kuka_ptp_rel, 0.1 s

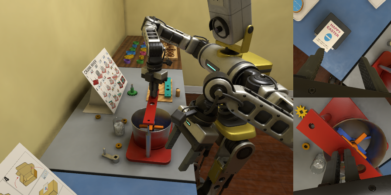R joints 114 26 -101 113 -70 82 46, 356 -49 232, 1 1 -100, -62 79 0, 10. L joints 87 84 -60 114 90 -95 -139, 407 389 299, 38 -1 -92, 17 -98 8, 64. Torso joints 468. Base. Camera 567 745 705, -19 -84 -52, -98 22 0

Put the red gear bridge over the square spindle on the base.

R: PTP_REL {A1 -0.20, A2 0.02, A3 -0.17, A4 0.12, A5 -0.28, A6 -0.21, A7 0.07}
R: GRIP(0.3)
